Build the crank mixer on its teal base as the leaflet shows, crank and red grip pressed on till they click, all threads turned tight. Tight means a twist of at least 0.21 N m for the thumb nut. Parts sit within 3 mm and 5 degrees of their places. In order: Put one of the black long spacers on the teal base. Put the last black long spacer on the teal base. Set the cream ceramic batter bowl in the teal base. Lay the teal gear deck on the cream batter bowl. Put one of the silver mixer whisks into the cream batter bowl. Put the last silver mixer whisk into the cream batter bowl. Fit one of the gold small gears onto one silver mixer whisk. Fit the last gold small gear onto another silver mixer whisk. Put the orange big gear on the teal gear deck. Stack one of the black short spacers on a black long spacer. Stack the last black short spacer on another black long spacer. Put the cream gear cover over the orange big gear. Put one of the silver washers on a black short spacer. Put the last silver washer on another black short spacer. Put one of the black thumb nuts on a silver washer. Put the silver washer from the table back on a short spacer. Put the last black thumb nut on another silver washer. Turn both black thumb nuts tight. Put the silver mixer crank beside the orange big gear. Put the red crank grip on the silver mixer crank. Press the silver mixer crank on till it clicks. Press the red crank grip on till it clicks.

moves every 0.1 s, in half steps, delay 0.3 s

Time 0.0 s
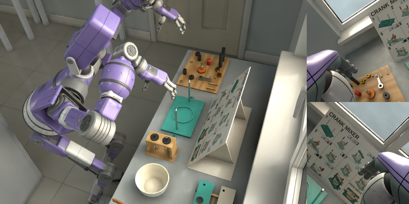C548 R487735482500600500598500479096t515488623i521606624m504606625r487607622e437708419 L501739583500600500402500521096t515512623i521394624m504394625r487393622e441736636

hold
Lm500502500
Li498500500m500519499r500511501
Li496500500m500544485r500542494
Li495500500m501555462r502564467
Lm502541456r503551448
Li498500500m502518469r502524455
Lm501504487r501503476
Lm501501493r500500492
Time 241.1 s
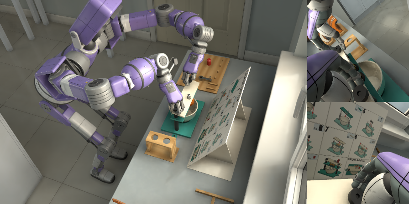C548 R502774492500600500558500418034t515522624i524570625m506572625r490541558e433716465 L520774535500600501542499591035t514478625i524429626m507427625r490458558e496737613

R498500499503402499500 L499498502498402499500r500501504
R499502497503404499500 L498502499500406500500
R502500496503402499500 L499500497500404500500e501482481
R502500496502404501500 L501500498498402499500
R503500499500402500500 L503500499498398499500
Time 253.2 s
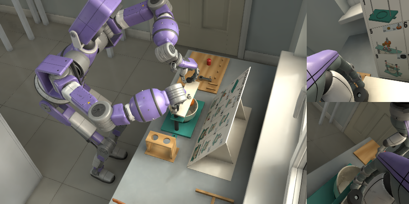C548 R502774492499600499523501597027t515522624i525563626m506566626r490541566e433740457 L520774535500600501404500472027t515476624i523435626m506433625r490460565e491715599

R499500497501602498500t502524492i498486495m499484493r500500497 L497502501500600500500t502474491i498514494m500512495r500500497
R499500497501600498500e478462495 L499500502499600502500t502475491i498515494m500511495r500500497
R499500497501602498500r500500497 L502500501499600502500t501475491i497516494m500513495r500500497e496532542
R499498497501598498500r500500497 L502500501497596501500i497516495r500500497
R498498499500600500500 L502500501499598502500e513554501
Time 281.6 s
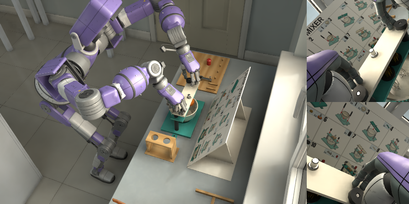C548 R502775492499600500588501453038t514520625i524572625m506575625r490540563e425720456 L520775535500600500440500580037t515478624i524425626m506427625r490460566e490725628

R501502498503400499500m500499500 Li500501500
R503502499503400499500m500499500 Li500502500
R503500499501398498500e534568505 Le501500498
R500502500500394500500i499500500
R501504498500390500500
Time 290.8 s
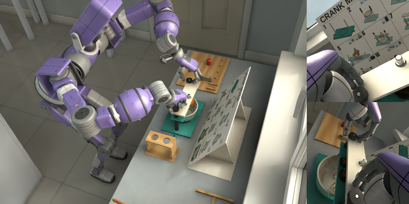C548 R503775492500600499563501577036t515521624i524572625m506573625r490541566e419735448 L520775535500600500401500515036t515478624i524428626m506428625r490460566e492721617

R499500502500410500500t500504500i500496500m500495500 L498500499502410501500m500504500
R499498502497456501500t500504500i500496500m500495500 L498500499502456501500t500496500i500504500m500504500
Rt500499500i500496500m500495500 Lt500499500i500505500m500504500
Ri500496500m500495500 Lt500502500i500505500m500504500
R501500498497530501500i500496500m501500500e476496475 L500500500500530500500i499500500m500504500e500490522
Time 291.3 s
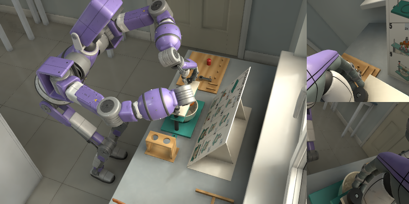C548 R503775492500600502479499598028t515525624i524568625m506567625r490541566e440741464 L521775535500600500426500433028t515475624i524434626m506432625r490460566e491719593

R501502498498574499500i500496500m500501500 L498500499499574502500t500493499i499503499m500502499
R499500497500606500500t500506499i500498499m500497498e410500420 L498500499499606502500t501482496i499508497m499506497r500500497
R499500497500616500500t501516497i499493498m499491497r500500497 L498500499500616500500t502473491i499513495m499510495
R501500498500614500500t502524493i498489496m499486495 L500500500500612500500i498514495m499511495r500500497e501516604
R500500500501610498500t503525492i498487496m499486495r500500497 L499498502500608500500t501475491i498514495m500512495r500500497
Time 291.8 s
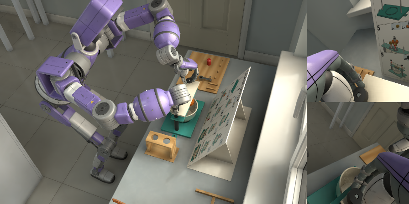C548 R502775492500600499511501599026t515524624i524564626m506565626r490541566e436741460 L520775535500600500408500460023t516474624i523436626m506436625r490460566e491718597

R500500500501606498500t503525491i497486495m500486494r500500497 L499498502498604499500t501476492
R500500500501602498500r500500497e467456491 L502498501497602501500r500500497e494530569
R500500500501602498500r500500497 L502498501499602502500r500500497
R497500501501600498500i498487496m499487495r500500497 L502498501500600500500
R499500502500598500500 L502498501497596501500r500499497
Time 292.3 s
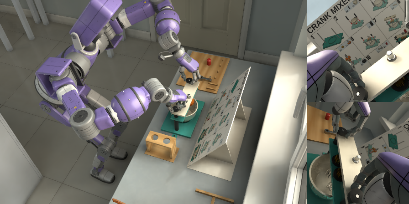C548 R503775492499600499589501546020t515527624i524563625m506562625r490541562e418737447 L520775534500600500416500554020t516472624i524437625m506436624r490460561e492723622

R499500502498600499500r500501497e548466537 L502498501497600501500
R499500502498604499500 L500498500499604502500
R500500500500608500500e569472558 L500498500499608502500t498476492i497515495r500499499
R500500500499612502500i498486495m500486494r499501499 L500498500499612502500
R499500502499616502500e578482579 L499498502498616499500t495476492m500510496r500498499
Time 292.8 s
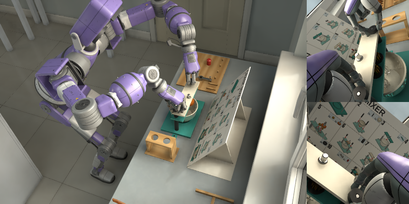C548 R502775492500600500591500459020t515528624i524564625m506563625r490541557e421727451 L520775534500600501490499599020t518472624i524437625m506437624r490459557e492733628

R501500503499616502500e568468588 L500500500500616500500
R498500504497590501500e548462578 L499498502500592500500
R500500500500482500500e489506485 L499500502500482500500t493476491i498517494
hold
Rt506526491i498489496r500501500
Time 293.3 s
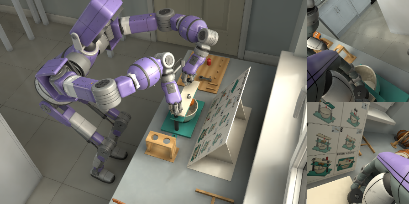C548 R502775492500600500515500401020t513527624i524563625m507563625r489542556e438720468 L520775534500600500578500563020t519472624i523435626m506438624r490457556e497739605

L502500501500498500500t502477492
R501500503500498500500
R500500500500500500500
hold
hold
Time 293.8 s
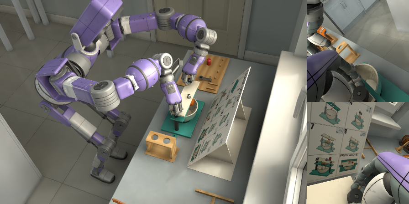C548 R502775492500600501532500405020t516527624i524563625m507562625r489543556e437721466 L520775534500600500565500576020t513471624i524436625m506437624r490457556e497739608

hold
Lt503476492
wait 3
Rt502525492m499488495 Lt503477492m499509496
Rt501512497i499494499m499494498 L499500502500502500500t501489497i499508498m500504498
R501500503t500499500i500501500m501500500 Lt500501500i500499500m501500500
R500500504m500501500 Lm500499500
R500502504500492500500t500499500i500502500m500502500 Lt500501500i500499500m500499500
R502502505500456500500t500498500i500502500m500502500 Lt500501500i500498500m500498500
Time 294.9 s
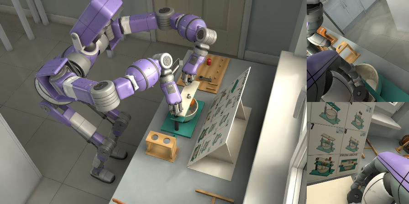C548 R502775492500600501532501405021t516526624i524563625m506562625r489543556e437721466 L520775534500600499565500576021t513472624i524436626m506437624r490457556e497739608

R500502504500418500500t500497500i500503500m500503500 L500500500500494500500t500503500i500497500m500497500
R499502502503396499500t500495500i500507500m501509500r500498504e433512436 L500500500500462500500t501506500i500493499m500493500r500502504
R499502502503396499500t500497501i500507500m500510500r501497506 L500500500500428500500t501505500i500495499m500493500r500501505
R501502503501394498500i500507500m500509500r501497507 L501500503500408500500t501502500i500497500m500496500r500501505
R500502500500396500500m500506500r500499505e443530455 L500498500500406500500t501500500r500501506e483472573
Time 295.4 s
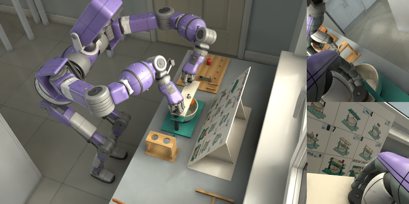C548 R502775492500600500565500424029t516523624i524567625m506566625r489543556e432722461 L520775534500600500562500578028t513475624i524432626m506433625r490457556e497739609

R499502497500394500500t500501500r500500504 L500498500497406501500
R499502497501398498500i499500500 L500500500497410501500r500501504
R501502498503402499500i500498500m500499500 L500500500497412501500
R501500498502404501500m500498500 L500500500499414502500e490460503
R501500498500402500500i500498500m500497500 L500500500498438499500
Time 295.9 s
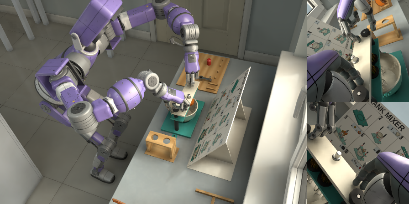C548 R502775493500600500600500509040t516521625i524575625m506576625r490540565e417729448 L520775535500600500486500599036t515479624i524428625m506428625r490459564e493735626

R500502500500396500500m500497500 L501498498
R502502501501396498500e564524535 L501500498500494500500
R501500503501392498500t499502499m500500501
R500500500499394497500t499505499i500496500m500496500
R500502500498396499500t500505500m500495500
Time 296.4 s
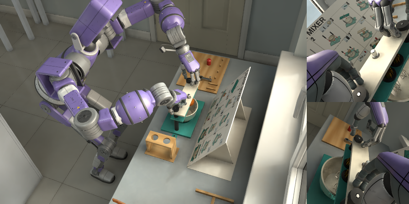C548 R502775492500600501556500583037t516521625i523573625m506573625r490540566e421738448 L520775534501600499440501580036t515479624i524428625m506428625r490459566e491728628

R499500502498424499500i500496500m500495500e567490564
R499500502497464501500t500500501i500496500m500495500
R500502500t498500499i500496500m500495500
Ri500496500m500495500 L500500500
R503502499498532499500t499499500i500496500m500495500
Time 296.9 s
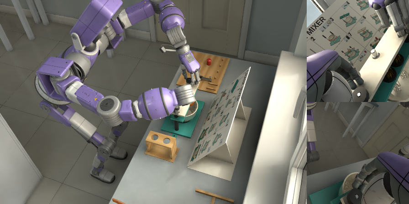C548 R502775492500600502481498598030t517523625i523569625m506568625r490540566e440740464 L520775534501600500439501580036t515479624i524428625m506428625r490459566e491727628

R501502498500578500500i500496500m499500500e439502434
R499500497499608502500t499502500i500499500m500499500
R499502497500618500500t501512497i499495498m500495497r500500499
R503502497500612500500t502522494i498491497m500489496r500500497e415478448
R501502498503608499500t503526491i498489496m499487494
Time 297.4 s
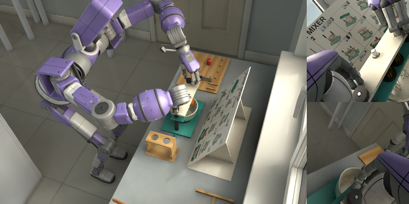C548 R502775493500600500512500599026t515523625i524564626m506563625r490540566e435740459 L520775535501600499439501580036t515479624i524428625m506428625r490459566e491728628

R500500500501604498500t503525492r500500497
R500500500501598498500t503526492i498488496m499486495r500500497
R500500500502598501500t503525492e491458505
R500500500502600501500r500500497e514470514
R498500499502604501500m500485494r500501497
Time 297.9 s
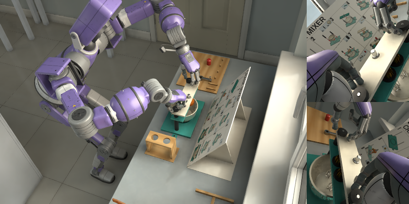C548 R502775492500600500589500546021t515527624i523562625m506563625r490540562e417734447 L520775534501600500439501580036t515479624i524428625m506428625r490459566e491727628

R500502500500608500500
R498502499499612502500
R498502499501616503500t506525492r500501498e576474563
R497502501501616503500e576472574
R497502501500620504500e574476582
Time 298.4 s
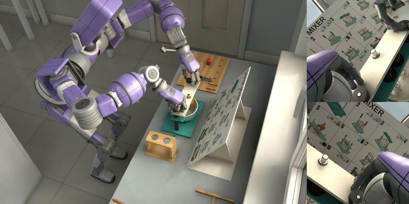C548 R503775492501600501590499457020t512527624i523561625m507564626r490541558e421727451 L520775534501600500439501580036t515479624i524428625m506428625r490459566e491727628

R495502502500614504500t507521494i499492498m498487495r500501499e564470587
R495502502501582503500t504509498i499497499m499494498r500501500e544472568
R494502504501538503500t501499500i500501500m500499500r500500501
Rt502498500i500502500m500499500r500499501
R492504503501498503500t502497501i500502500m500500499
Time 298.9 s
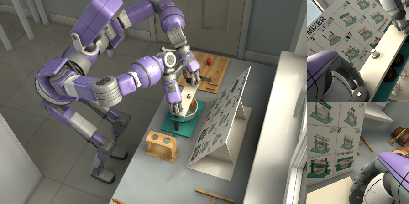C548 R503775492501600500512500401020t510528623i524560625m508565626r490543556e439719470 L521775534501600500439501580036t515479624i524428625m506428625r490459566e491728628

R495504502501462503500t501497500i499502500m499501499
R497504503501418503500t501496500i499505500m499503500
R497502503502392501500t502494500i499509500m499507500r500499504e434500428
R497502501502386501500t503497500i500510500m499508500r500499505
R498502499502382501500i500506500m499507500r500498506e423522425
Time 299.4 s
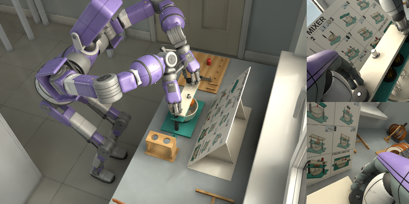C548 R503775492501600500522500402026t511524624i524564625m508567625r490542557e440717472 L520775535501600499439501580036t515479624i524428625m506428625r490459566e491727628

R500502500502386501500t502501500i500502500m499505500r500499505
R499502502502390501500r500500504e436534446
R500502500503394499500m499501501
R500502500503400499500i501499501m499499501
R501502498503400499500
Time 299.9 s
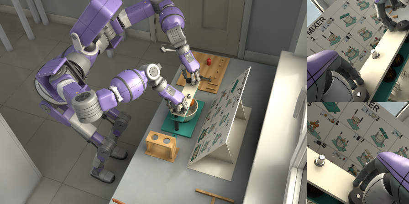C548 R502775492500600500595500468039t514521624i523573625m506575625r490540564e422721454 L520775534501600499440501580036t515479624i524428625m506428625r490459566e491728628

R502502501500402500500m500499500
R502502501500400500500i500499500m501499500e532568502 Le501500498
R500502500502398501500m501498500
R500504500504390502500
R499502502502386501500t500501501i500496500m500498500
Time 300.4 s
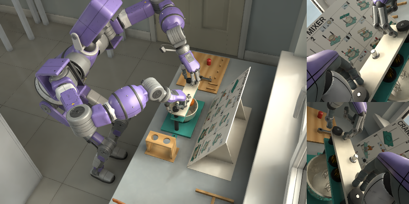C548 R502775492501600499584500554037t515521624i524572626m505574625r490541566e415731447 L520775534501600500439501580036t515479624i524428625m506428625r490459566e491728628

R499502502500386500500t500504501i500494500m500495500
R499502502499388502500i500494500m500495500
R499502502499426502500t500506500i500494500m500495500e560490564
Rt500506500i500494500m500495500
R499500502499494502500t499502499i500499499m500495500
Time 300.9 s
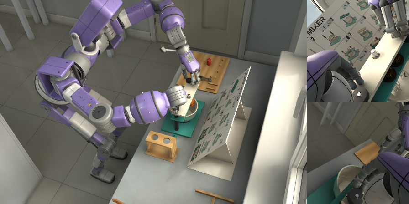C548 R503775492501600501500499600031t515523625i524568626m506570626r490541566e433742457 L520775534501600500439501580036t515479624i524428625m506428625r490459566e491728628

R499500502499504502500m500495500
R502502501499542502500t500513497i499493498m500497499
R501502498499586502500t501524494i498488498m500493497r500500497e431506431
R499502497500608500500t501521495i499490498m500495497
R500502500502614501500t504517496r500500497e413492434 L500500500
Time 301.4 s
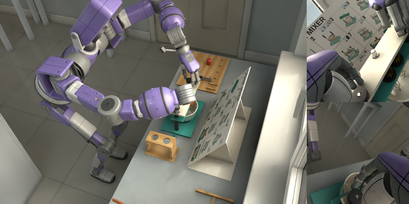C548 R502775493500600501482499598027t516522625i524565625m506563625r490541566e441741465 L520775534501600500439501580036t515479624i524428625m506428625r490459566e491727628

R504502500502614501500t510517496i497491497m500492496r500500497
R504502500502612501500t515518496m500490496
R500502500501606498500t517519495i497493498m499490496r500500497e454460481
R503502499499604497500t515521494i497493498r500501498
R503502497500604500500t515522493m499488495r500501498
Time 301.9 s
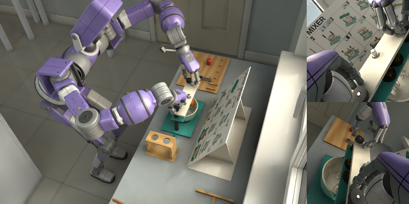C548 R502775492499600500569501572019t506528624i525560625m506565625r490541561e422740449 L520775535501600499439501580036t515479624i524428625m506428625r490459566e491728628

R504502495500608500500
R502502494500610500500t516524492i497492497m499486495r500501498e539462531
R502502490499612502500t511524492i497492497m499483494
R501502487499618502500t502517494i498493498m499481493
R495502485498620504500t494512495i499494497m500486495e571474564
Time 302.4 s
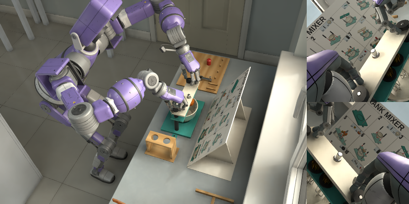C548 R502775494500600501599500488016t516530624i524557624m506566625r490542558e417730448 L520775535501600499439501580036t515479624i524428625m506428625r490459566e491728628

R489502489498620504500t493508497i499493498m500486495r500501499e574480573
R484504491498620506500t493509496i499493497e568472582
R484504496498606506500t493508497i498491497m498485494e553462582
R483502499498562506500t493509496e526470552
R480502501500524504500t494511496m497484494
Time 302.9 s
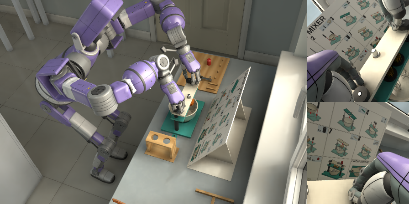C548 R505775493502600502541501409000t525548618i523555624m508564625r490543557e434723463 L521775535501600500439501580036t515479624i524428625m506428625r490459566e491728628

Rt494511495 L496498500500500500500
Ri499491496 L496498500
R496498500500500500500
hold
Rt494513494m499483493
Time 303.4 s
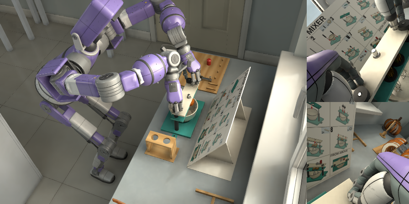C548 R505775492503600500505500400000t525546620i523554624m507566626r490543556e441718474 L521775534500600499440501580036t515479624i524428625m506428625r490459566e491728628

Ri497489496
hold
R499498502500500500500
R498498504i498487495m499485494 L497498501
Rm499486494
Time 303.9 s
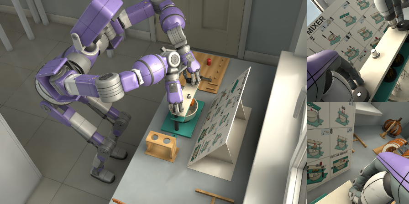C548 R505775491504600500505500400000t524548619i523556625m507562626r490543556e441718474 L521775534500600499440501580036t515479624i524428625m506428625r490459566e491728628

hold
R499500502500500500500
Rt496510494i497488495
R498498504m499488494
Rt496509494i498488496
hold
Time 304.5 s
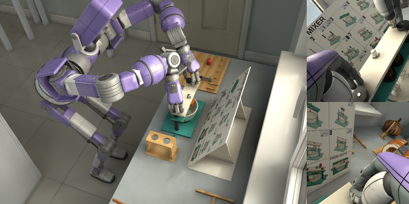C548 R506775490505600499505499400000t522548619i524556625m506557625r490543556e441718474 L520775534500600499440501580036t515479624i524428625m506428625r490459566e491728628

R494498510501500503500t496506496i499491497m499491495
R483500515503502508500t495493501i500502500m500500498r500498503
R475502518504502510500t494476504i501515501m500511500r500499505 L499500502
Rt493468505i502519501m501514500r500497507
R483502515t489463507i501518501m500512500r500498507
R488504514502498505500t485460508i499512500r500499505
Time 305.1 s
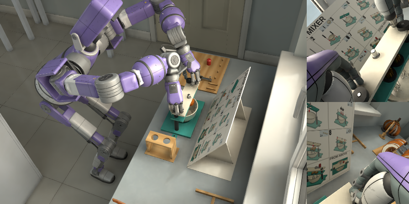C548 R505775490504600499504499400000t522549617i524557626m506558625r490543557e441718473 L521775534500600500439501580036t515479624i524428625m506428625r490459566e491728628

Rt484458508i499502499m500502500
Rt482458507i499498499
Rt480471502i500497500
Rt498505501i500498500
Rt504516501i500498500
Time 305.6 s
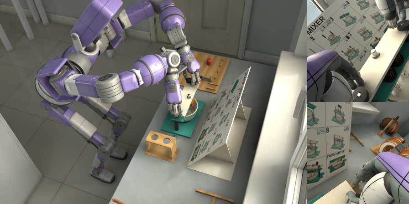C548 R504774491502600501503501400032t524528621i524577626m506573625r490540566e441718474 L521775534500600499439501580036t515479624i524428625m506428625r490459566e491728628

R498498499t507517500i500498499 L501500498
Rt504510500i500497499
Ri499497499
Ri499497499
Rt501505499i499496499m500497499 L500500500
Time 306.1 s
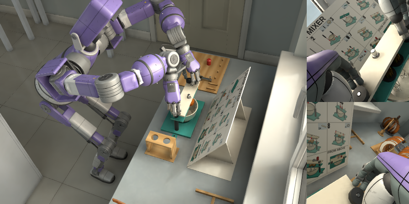C548 R502775492500600501504501400042t513516624i524574626m506573625r490540566e441718473 L520775534500600499439501580036t515479624i524428625m506428625r490459566e491728628

Rt501505499r500500498
Rt501507499i500497500m500496499r500500497 L500498500502500501500
R503498499498496499500t500498501i501503501m500502501r500500501 L497498501
R503496499498494499500r500500502
R500498500500496500500 L499500502
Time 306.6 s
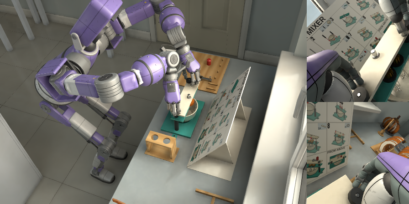C548 R502775492500600501504501400031t515524623i523569624m506570624r490540565e441718473 L520775534500600500439501580036t515479624i524428625m506428625r490459566e491728628

Ri500501500
R500500500 L500500500
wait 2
R500500500500476500500
R500500500500440500500
R498498499500416500500e451496445 L500500500
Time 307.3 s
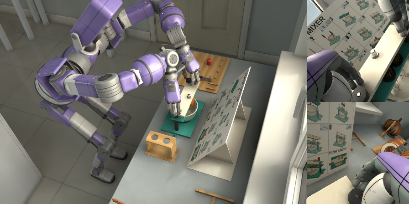C548 R503775492500600500507500400036t515522624i524572625m506573625r490540566e441718473 L520775534500600500439500580036t515479624i524428625m506428625r490459566e491727628

R498498499500406500500
R498500499500404500500
R500502500500406500500e438520440
R500502500500406500500
R500500500500408500500t500501500e444526453 Li500501500
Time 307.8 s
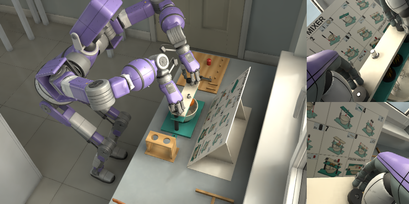C548 R502774492500600500556500417036t515522624i524572625m506573625r490540566e432718463 L520775534500600500440500580036t515479624i524428625m506428625r490459566e491727628

R500500500503430499500t500506500i500495500m500495500 Lt500496501i500505500m500504501
R501498498503466499500 Li500505500
Rt500505500i500495500m500495500 Lt500495500i500506500m500505500
R500502500t500505500i500495500m500495500 Lt500494500i500506500m500506500
Rt501500500i500495500m500495500 Lt500494500i500506500m500506500
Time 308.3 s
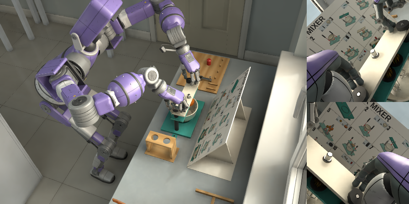C548 R502775492500600500598500482033t515523625i524571625m506572625r490540566e418724450 L520775534500600500440500580034t515478624i524429626m506429625r490459566e491728628

Ri500495500m500499500 L500500500t500499500i500501500m500505500
Rt501509498i499497499m500497499 Lt501491497i499505498m500504498
Rt502523493i498492497m499491496r500500497 Lt502477492i498512496m499509495r500500498
Rt502528490i498490496m499488495 Lt503468487i497516494m499513493r500500497
Rt502526491i499489496r500500497 Lt503475491i498513496m499511495
R501500498500510500500m500488495r500500497 L500498500500512500500i498514496r500500497
